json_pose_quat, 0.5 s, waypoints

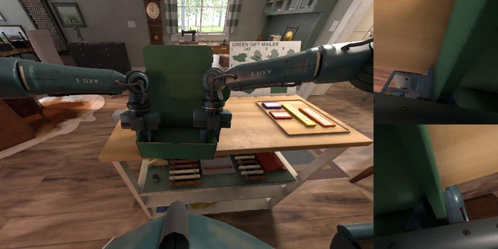R 389 -98 879, -32 4 -95, -10 -99 -1, 29. L 406 121 870, -31 3 -95, -9 -100 0, 9. Base. Camera 114 -5 1202, 77 -5 -64, -6 -100 0
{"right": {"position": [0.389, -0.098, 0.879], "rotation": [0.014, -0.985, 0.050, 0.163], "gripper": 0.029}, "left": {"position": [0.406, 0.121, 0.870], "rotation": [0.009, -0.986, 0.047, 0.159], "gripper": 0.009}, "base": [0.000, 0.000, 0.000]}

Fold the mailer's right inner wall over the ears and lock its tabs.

{"right": {"position": [0.389, -0.106, 0.881], "rotation": [0.012, -0.985, 0.052, 0.164], "gripper": 0.011}, "left": {"position": [0.405, 0.121, 0.868], "rotation": [0.008, -0.986, 0.044, 0.163], "gripper": 0.000}, "base": [0.000, -0.001, 0.000]}
